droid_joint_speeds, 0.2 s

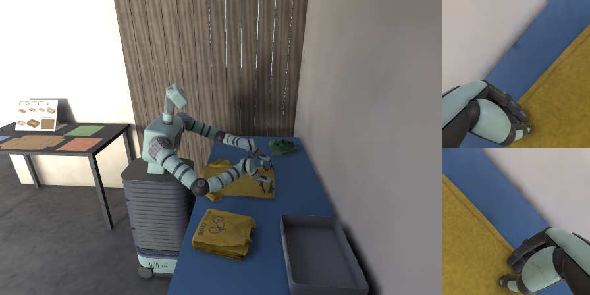R joints 62 43 -40 85 54 -82 72, 675 -199 16, 10 0 -99, 99 -5 10, 15, tips 12 25 105, 18 52 105, 3 52 106. L joints 72 24 -45 71 48 -83 74, 689 52 14, 11 0 -99, -99 5 -11, 3, tips 13 -31 104, 18 -47 105, 4 -48 105. Torso joints 166. Base. Camera 550 -1417 848, -10 90 -42, 100 10 -2

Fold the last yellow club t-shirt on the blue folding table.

[0.13, -0.10, -0.01, -0.32, -0.01, 0.15, -0.19, 0.83, 0.000, 0.000, 0.000, 0.000, 0.000, 0.000, 0.000, 0.000, 0.000, 0.15, -0.10, 0.00, -0.39, -0.01, 0.24, -0.21, 0.95, 0.000, 0.000, 0.000, 0.000, -0.007, 0.002, 0.000, 0.000, 0.000, 0.000, 0.000, 0.000, 0.00]
